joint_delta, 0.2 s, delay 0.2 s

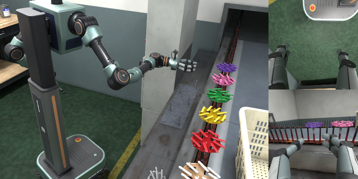R joints -2 43 100 135 69 -6, 519 -647 1101, 47 -88 0, -88 -47 0, 50, tips 0 -34 145, 12 32 147, -12 33 146. L joints -46 8 94 1 -42 4, 99 302 619, 10 7 -99, -99 3 -10, 126, tips 0 75 146, 12 -74 147, -12 -74 147. Torso joints 778. Base. Camera -669 -1292 1714, 62 59 -52, 70 -72 3

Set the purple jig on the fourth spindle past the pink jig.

done
